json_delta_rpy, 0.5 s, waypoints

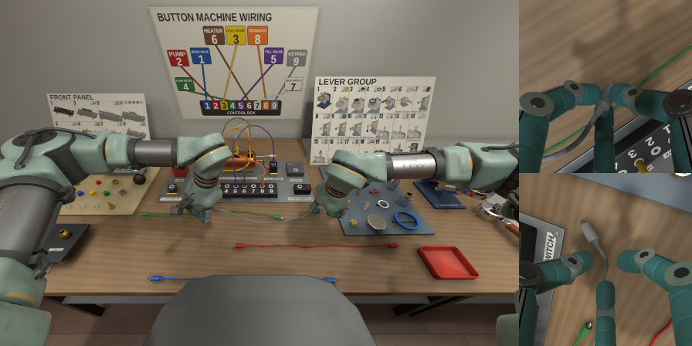R 465 -206 65, 28 -8 -96, -93 23 -29, 24, tips 0 -21 147, 17 10 147, -17 10 147. L 430 176 84, 0 30 -96, 1 96 30, 9, tips 0 13 144, 10 -7 145, -10 -7 145. Base. Head 0 42. Camera 109 -1 548, 73 0 -68, 0 -100 0

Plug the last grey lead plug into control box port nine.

{"right": {"position": {"x": -0.2, "y": 0.4, "z": 0.2}, "rotation": {"roll": 0.0, "pitch": 0.0, "yaw": -0.5}, "thumb": {"thumb_x": 0.0, "thumb_y": 0.2, "thumb_z": -0.1}, "index": {"index_x": -0.3, "index_y": 0.0, "index_z": 0.0}, "middle": {"middle_x": -0.3, "middle_y": 0.1, "middle_z": -0.1}}, "left": {"position": {"x": -0.1, "y": 0.2, "z": 0.6}, "rotation": {"roll": 0.0, "pitch": 0.0, "yaw": 0.9}, "grip": 0.00, "thumb": {"thumb_x": -1.0, "thumb_y": -3.1, "thumb_z": -1.9}, "index": {"index_x": -15.3, "index_y": 3.9, "index_z": -8.8}, "middle": {"middle_x": 16.6, "middle_y": 3.9, "middle_z": -8.9}}, "base": {"forward": 0.0, "left": -0.1, "turn_left": 0.0}}
